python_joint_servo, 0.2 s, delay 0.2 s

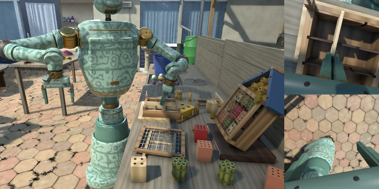R joints 62 75 -68 128 111 -105 97, 346 -330 164, 0 0 -100, -20 -98 0, 110. L joints 42 51 -53 111 107 -107 145, 378 225 82, -12 -23 -97, -88 47 0, 5. Torso joints 382. Base. Camera 1301 -296 514, -87 37 -34, 39 92 1
right.servo_j([1.085, 1.315, -1.194, 2.236, 1.931, -1.839, 1.687])
right.gripper.move(0.110)
left.servo_j([0.730, 0.897, -0.923, 1.942, 1.865, -1.860, 2.523])
left.gripper.move(0.005)
torso.move(0.382)
base.move(0.000, 0.000, 0.000)

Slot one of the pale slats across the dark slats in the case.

right.servo_j([1.085, 1.316, -1.194, 2.235, 1.930, -1.838, 1.686])
left.servo_j([0.694, 0.878, -0.903, 1.922, 1.833, -1.857, 2.502])
left.gripper.move(0.000)
base.move(0.000, 0.000, -0.001)
